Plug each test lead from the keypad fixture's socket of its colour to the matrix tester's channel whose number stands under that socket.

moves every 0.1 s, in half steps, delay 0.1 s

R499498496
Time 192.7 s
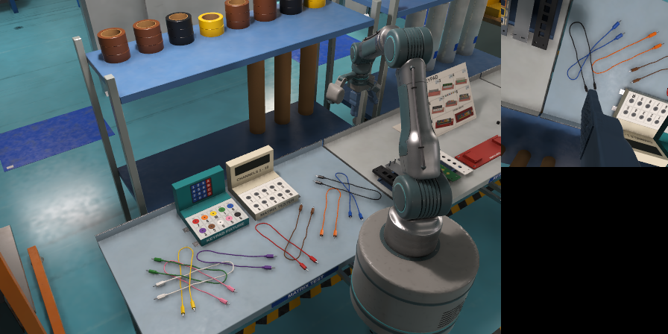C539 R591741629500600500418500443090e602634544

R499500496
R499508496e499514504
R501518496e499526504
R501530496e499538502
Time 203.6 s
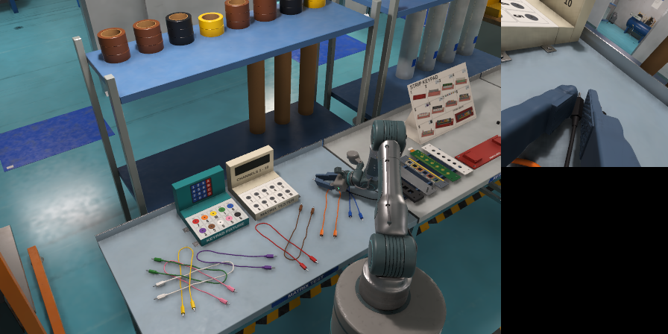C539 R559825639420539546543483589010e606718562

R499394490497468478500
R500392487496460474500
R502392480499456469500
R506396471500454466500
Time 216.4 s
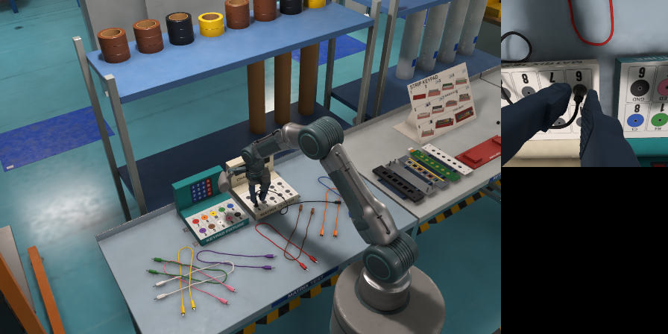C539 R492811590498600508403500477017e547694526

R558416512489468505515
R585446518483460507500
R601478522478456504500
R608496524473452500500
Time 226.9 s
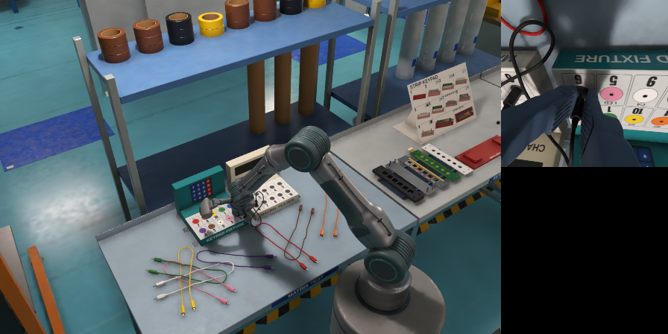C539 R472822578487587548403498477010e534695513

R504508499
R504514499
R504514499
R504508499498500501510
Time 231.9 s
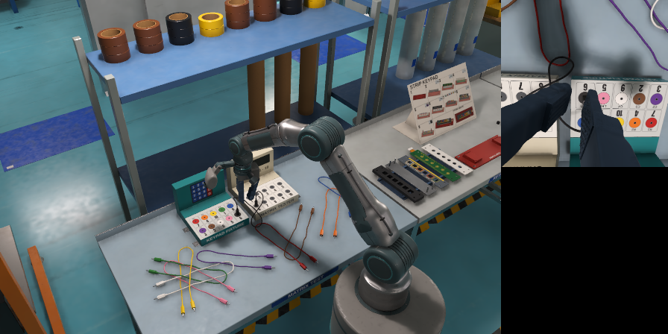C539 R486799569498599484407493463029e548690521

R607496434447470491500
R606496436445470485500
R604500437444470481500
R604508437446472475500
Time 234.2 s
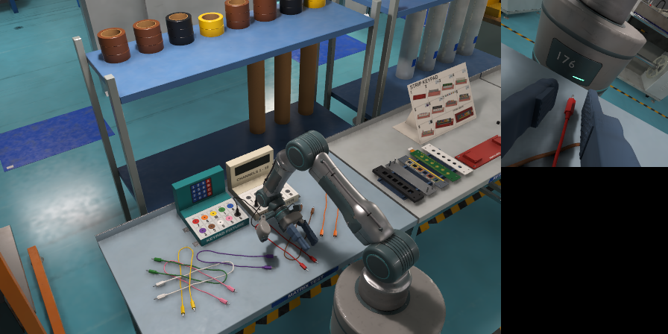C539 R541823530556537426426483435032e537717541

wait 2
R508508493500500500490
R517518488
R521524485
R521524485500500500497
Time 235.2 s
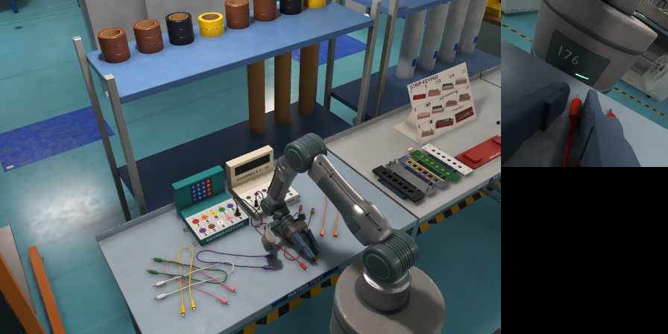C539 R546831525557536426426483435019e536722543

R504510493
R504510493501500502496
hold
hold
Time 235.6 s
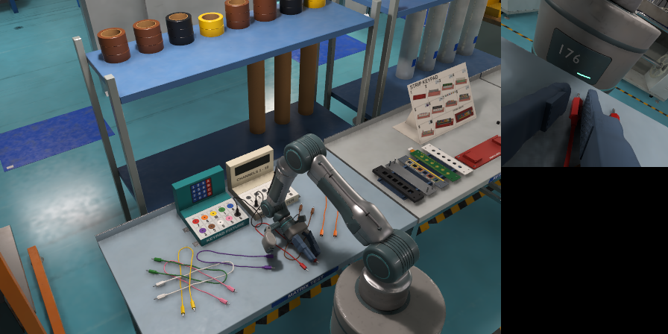C539 R547832525558537427426485434016e536722543

hold
R497508490497500503484
hold
R497506490
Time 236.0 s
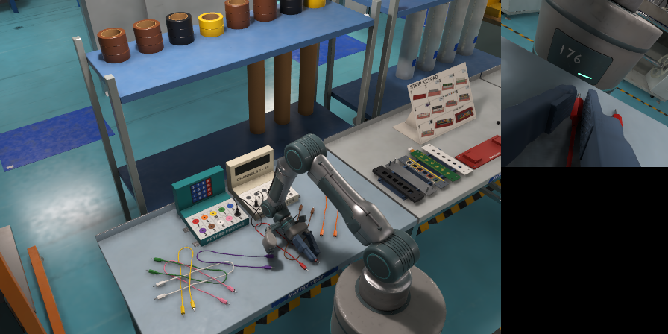C539 R547832525558536427426485434011e535722543

hold
R498506492499502502500
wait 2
R501486496
R501464498500500500500
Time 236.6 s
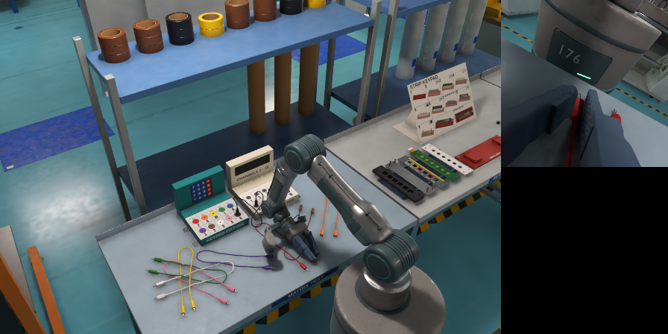C539 R547832525558536427426485434011e536722542

R504434499502500499500
R502414501504502501500
R501396504506506505500
R499386504506508506500
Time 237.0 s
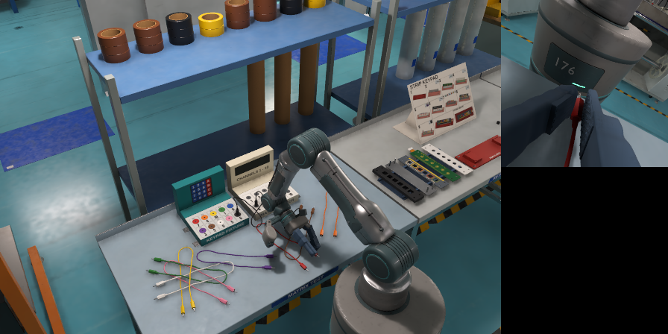C539 R547818525556539427426485435011e542707536

R498380507509508508500
R498380507511508509500
R498382507514510512500
R498382507517512516500
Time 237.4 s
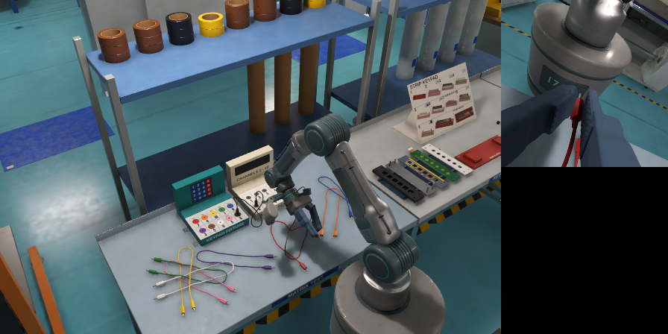C539 R546793526549548427423485438011e555687524

R499382509522512518500
R497384509527512519500
R496384507529512520500
R496386507534512521500
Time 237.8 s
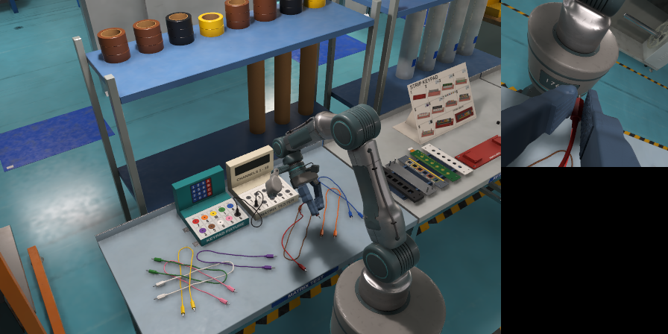C539 R546769528534567434420484442011e572672505

R498388507539512524500
R498388507543514525500
R496388507547516523500
R496388507549516523500
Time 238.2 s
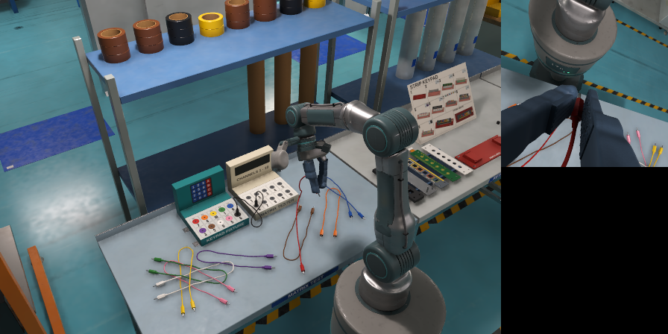C539 R545746530515588454417486446011e589665481

R495392506551516522500
R497392505552516520500
R497392503553516517500
R497392503553516517500
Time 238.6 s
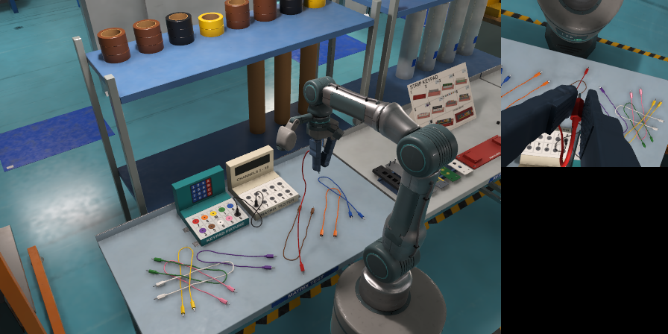C539 R544723531498599489412493452011e604665461

R499392502553516517500
R500396500549514516500
R500412500539510511500
R500434500528508508500
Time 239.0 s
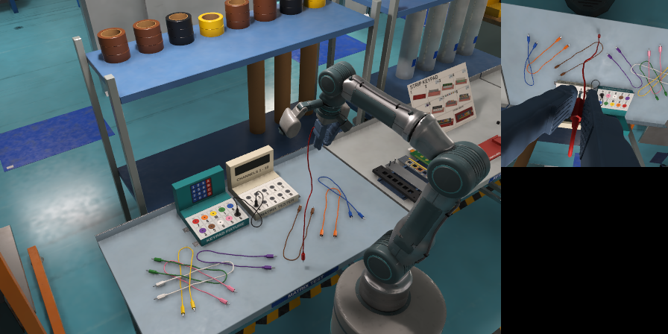C539 R544701531487596526408498461011e617669452

R499456502518506505500
R501472502511504503500
R512490511
R528502523
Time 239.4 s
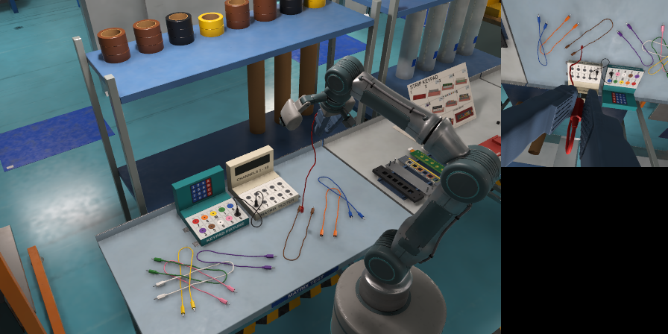C539 R544693532485591538407500464011e620669451

R545510537
R556512546
R562514552500502500500
R564514554
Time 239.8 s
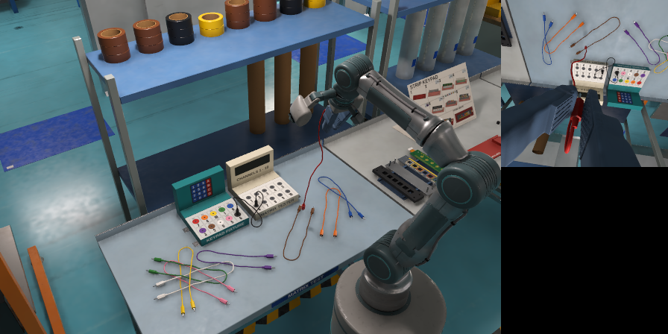C539 R553696540485592537407499464011e614670445

R567514555
R567516557501504498500
R567518557
R566522557
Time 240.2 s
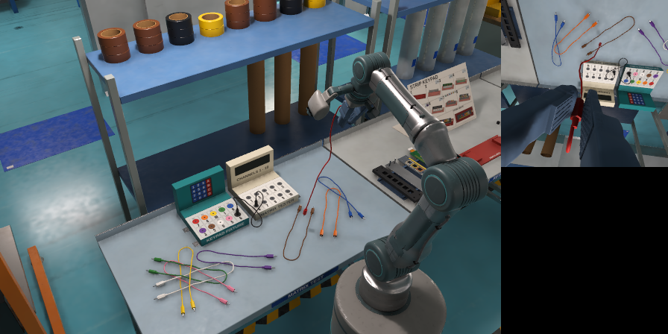C539 R567699552485592537406499465011e604669444

R564526558
R561532557500502500500
R547544551500504500500
R527560542
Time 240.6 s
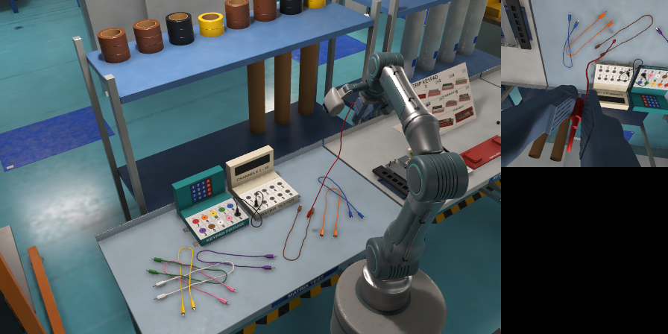C539 R579705564485592537406498466011e597667450

R493572519
R461574495500502500500
R436572474
R422570465500502500500
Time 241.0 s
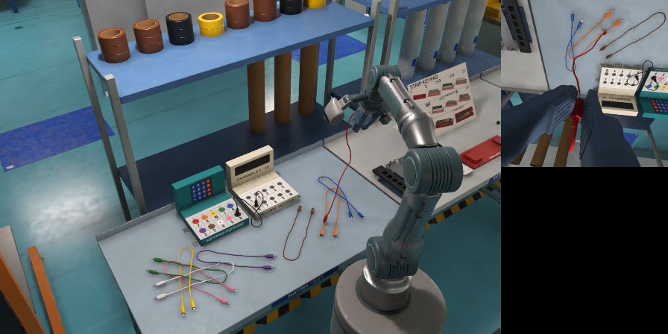C539 R576720568486592537405499468011e599667450

R415570461
R409574463499502502500
R407578468
R406582479497502503500
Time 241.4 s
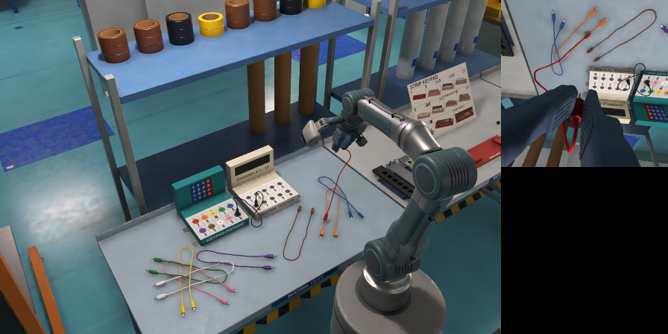C539 R558736561488592538404499470011e605667452

R410584500497502503500
R415586524499502502500
R421586543499502502500
R425584554499502502500
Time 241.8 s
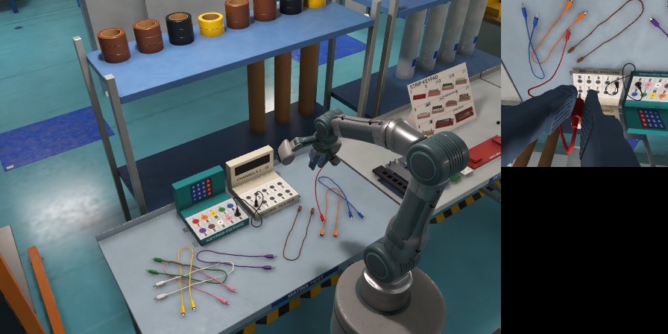C539 R540754563488592537404499472011e598664469

R426584558499502502500
R428584558499502502500
R428582558501502502500
R428582559501502502500
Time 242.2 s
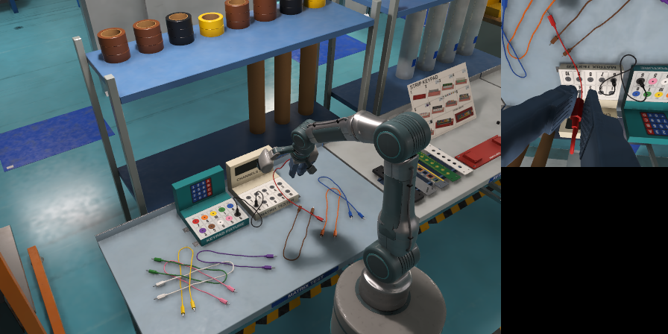C539 R524772575488593535403498474011e582666490

R428584559501502502500
R428584559501502502500
R428584559501502502500
R433588554499502502500
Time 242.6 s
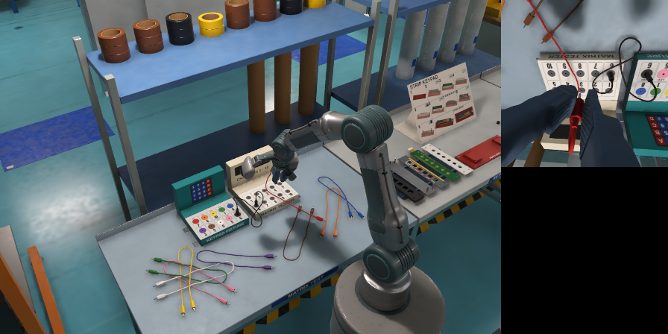C539 R509790587489593535403497476011e565676508

R451598540
R474602525
R490588509
R499568502501502502500
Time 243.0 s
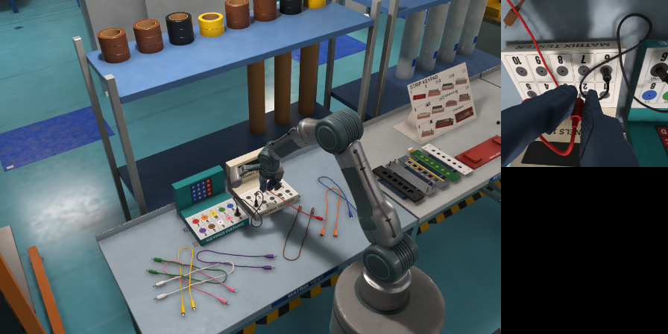C539 R500810595488593534403497476011e553687521

R502544499
R504526499
R504510499
R502502499
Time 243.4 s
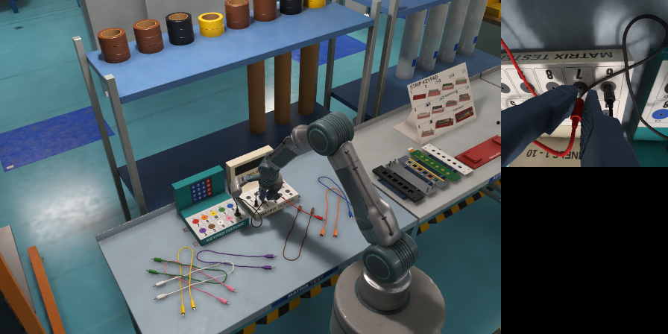C539 R500819595488593534403496477011e551690524

hold
hold
R502502499504500499500
R500506500506500498500
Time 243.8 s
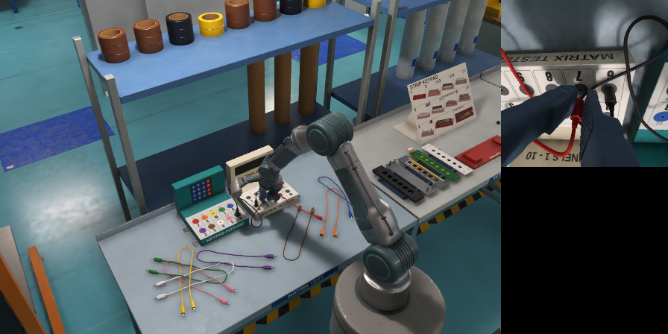C539 R500819595488593535403496477011e551690524

R495506506506500498500
R491502511
R490500514
R490498514
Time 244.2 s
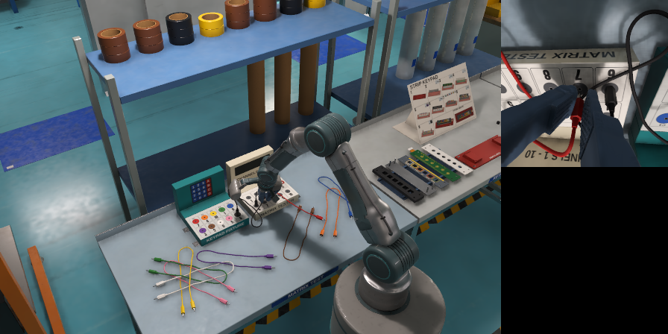C539 R498821597489592537403498477011e549692525

R488496514
R490496514
R488498514
R490498514
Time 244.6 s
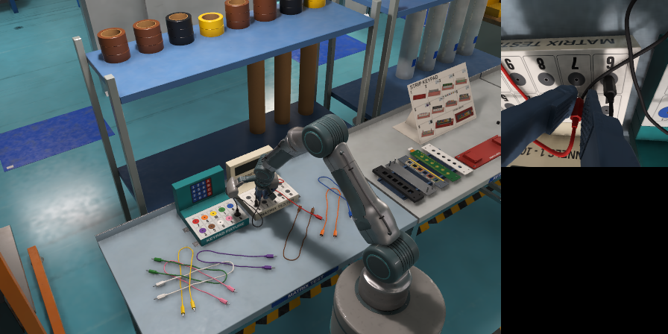C539 R496821600489592537403498477011e547694527

hold
R502496499
R514494483
R526494467
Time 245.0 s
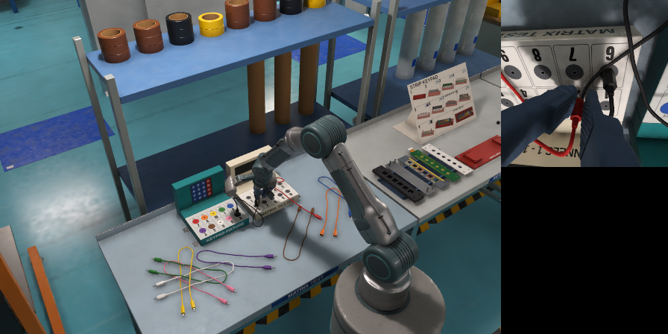C539 R495821601489592537403498477011e548694526

R527494465
R522496475
R511498488
hold
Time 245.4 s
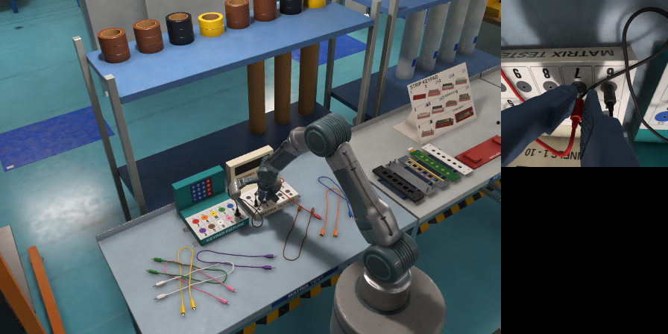C539 R499820595489592538403498477011e550690524

hold
hold
R503498497
R504500499498500501500
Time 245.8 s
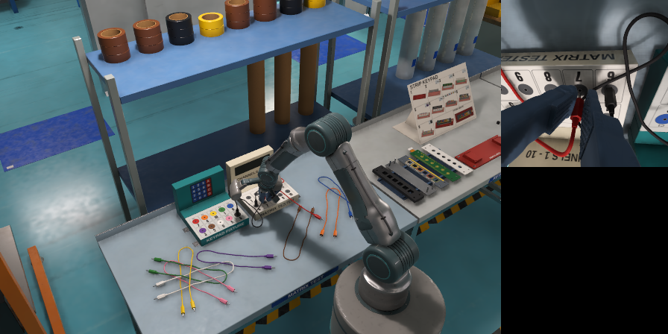C539 R500820595489592537403498477011e550690524

R504502499
R502504499
R501504498
R501506498
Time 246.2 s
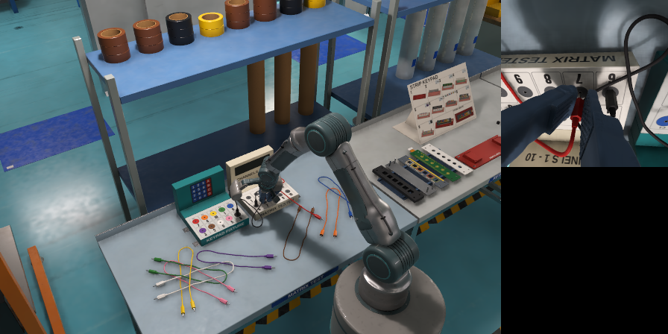C539 R500821595489592537403498477011e549691524

R501506498
R502504499
R502502499
hold
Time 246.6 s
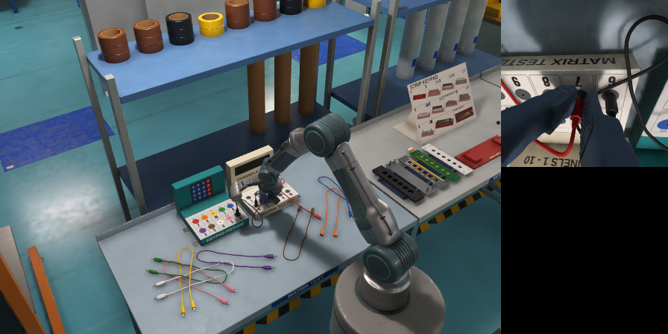C539 R500823595489592537403498477011e549692525

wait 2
R501510498
R501518498
R501516498
R501510498499500498510
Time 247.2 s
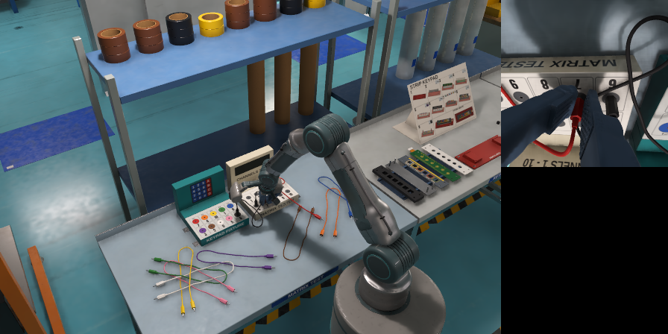C539 R500824595489592537403498477010e548692526

R502504499499500498505
R502498499498500499500
R502494499489500497500
R502492499479500494500
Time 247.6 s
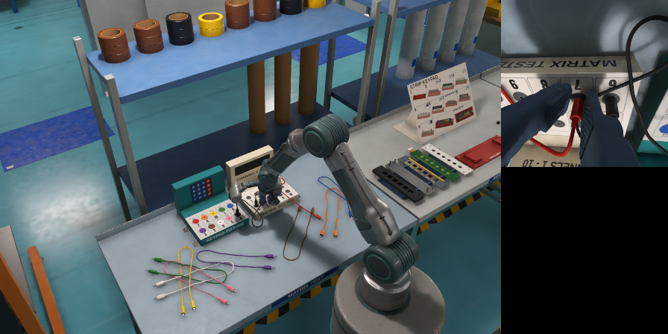C539 R500824595490593535403498477016e548693526

R501490498475500493500
R501490498473500494500
R503492497473500494500
R503494497475500493500
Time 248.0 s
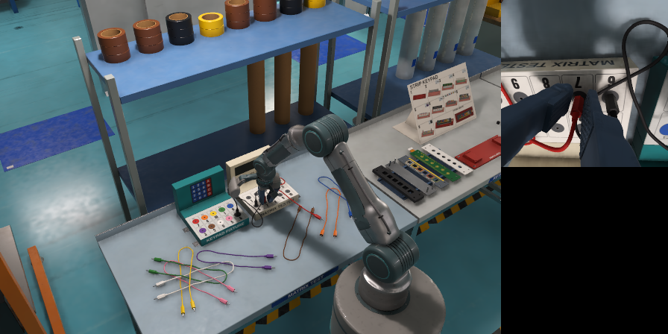C539 R500823595495598518403499478016e548696530

R503496497484500496500
hold
hold
R501498498500500500484
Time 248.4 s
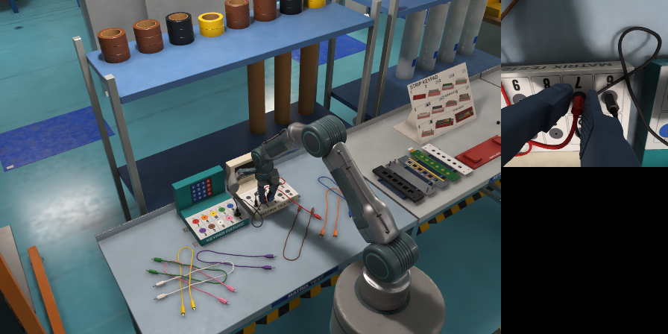C539 R500822595497600508403499478016e548698532

hold
hold
hold
R504500499
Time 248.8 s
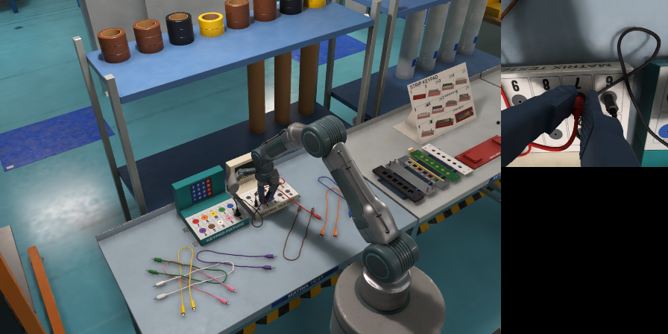C539 R500822595497600508403499478010e548698532

R504510499
R504522499
R504532499
R504536499
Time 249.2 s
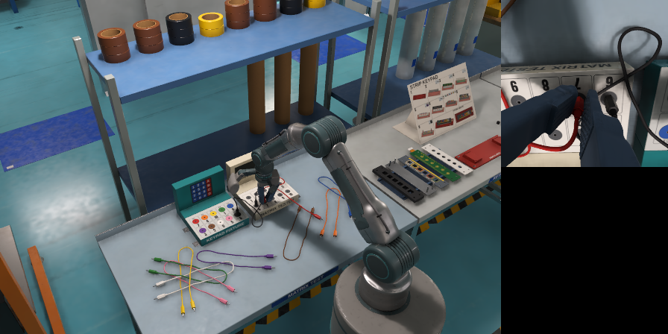C539 R500824595497600509403499478011e548699533

R503538497
R503534497
R503514497
R503498497
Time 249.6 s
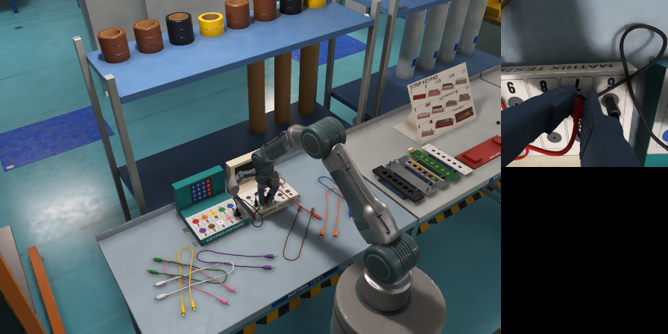C539 R500825595497599509403499477011e547699533

R503494497
hold
hold
hold
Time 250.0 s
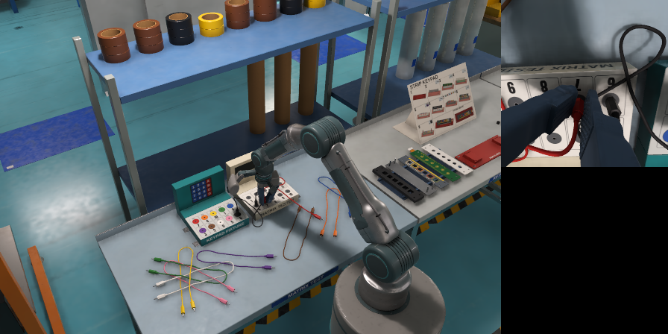C539 R500825595497600508403499478011e548699533

R503496497
R501498498500500500510
R501498498500500500506
hold
hold
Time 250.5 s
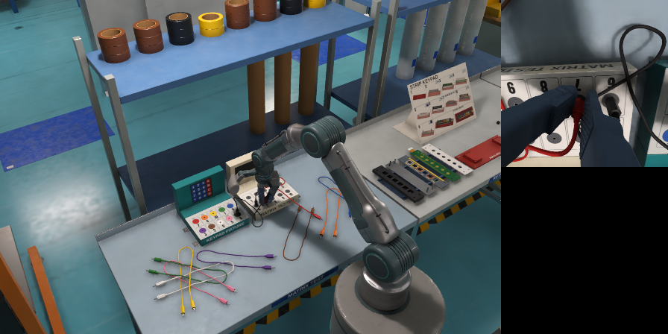C539 R500825595497600508403499478017e548699533

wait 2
R499494498
R499482498
R500464500
R502436499498498501500
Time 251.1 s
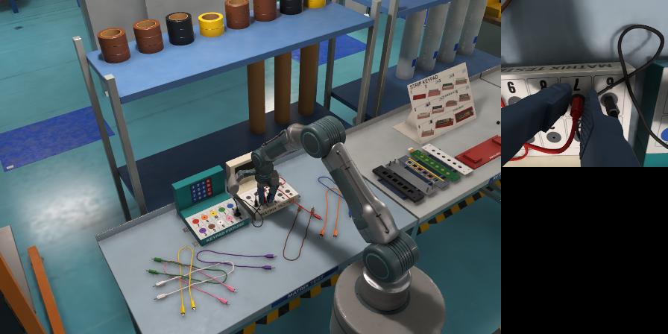C539 R499823595497600508403499478017e548697532

R508414498494494502500
R531406493482480501500
R559416488471464500515
R584448487462456499500
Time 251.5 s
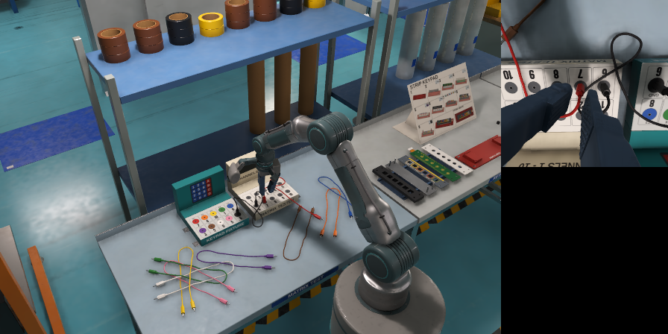C539 R503806594496600500405496468017e556691529

R599478482459454496500
R603496481458454492500
R601498482457454488500
R599502480459454481500
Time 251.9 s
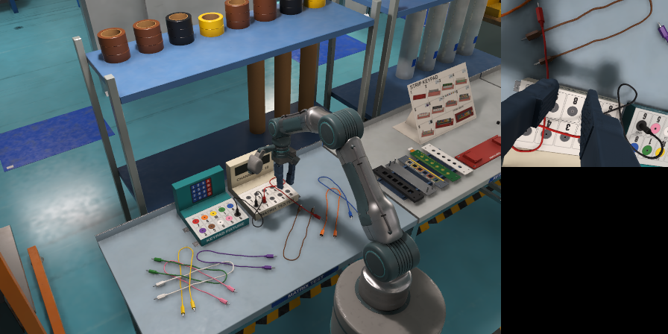C539 R523801591504596472420486441032e561695537

R599508480460454479500
R599522480463454474500
R597538481465454469500
R583562477469456468500
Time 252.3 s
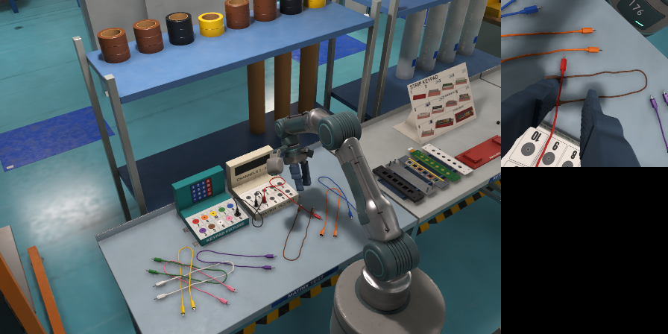C539 R543804588530583453440478423032e560704546

R567578473476460468500
R544576472484470474500
R523562474490482482500
R511542480
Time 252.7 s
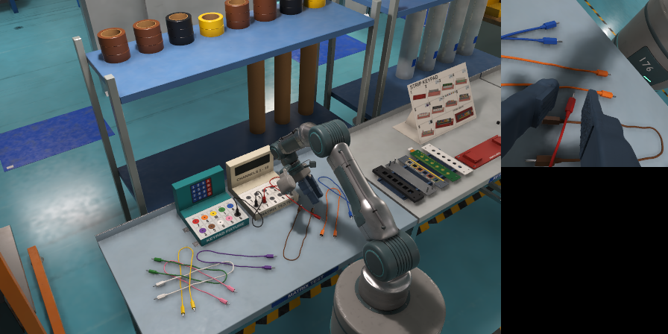C539 R555818583557566451456475414032e553716551

R506526486
R502510493
R501502496500498500500
hold
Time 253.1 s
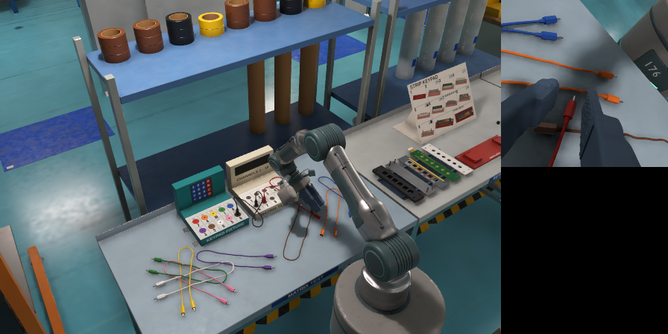C539 R556823581559565452457475413032e552717551

hold
hold
R504518499502514501490
R506536498502524501487
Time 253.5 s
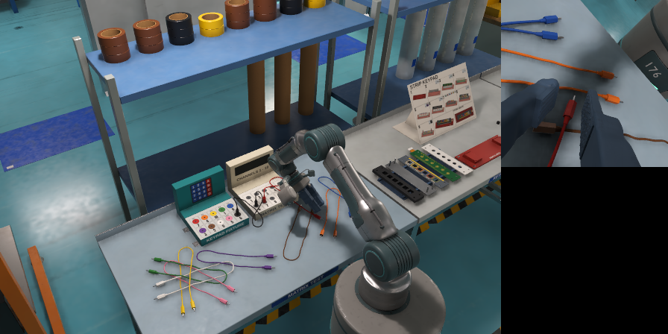C539 R556824581559565452457475413032e552718552

R507538496502520499500
R503528491
R502522487
R501516489
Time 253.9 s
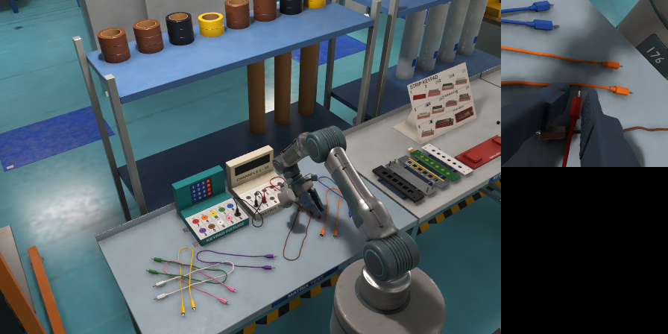C539 R557831580554565446447476419019e553723555

R501508496
R501506496499500502491
hold
R500506494498500501500
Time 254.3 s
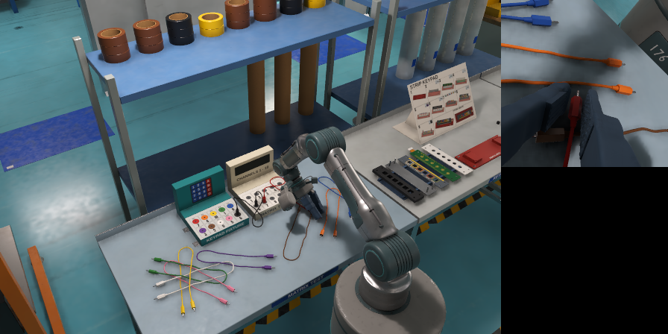C539 R557833580553565447447476418012e553723555

R501502496
R503502495
R512502490501496502500
R524500484500492500500
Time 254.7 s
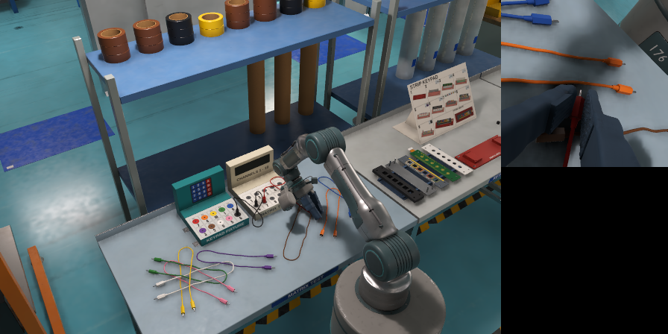C539 R557833580554565447447476418011e554722555

R535500477500490500500
R537500476500488500500
R535500479500488500500
R530500482500490500512
